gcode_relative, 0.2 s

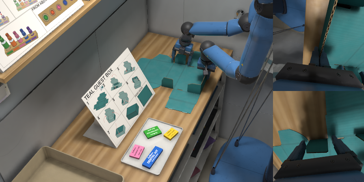R 551 -161 31, 15 1 -99, -99 -5 -15, 88. L 364 -68 37, 1 -20 -98, 100 5 0, 7. Base. Camera -47 1460 1309, 37 -66 -66, -89 -45 -6

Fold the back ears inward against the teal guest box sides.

T1 G91 G1 X-7.7 Y0.3 Z1.9 A-0.3 B0.5 C0.0 S88.3
T2 G91 G1 X0.0 Y0.0 Z0.0 A0.0 B0.0 C0.0 S0.0
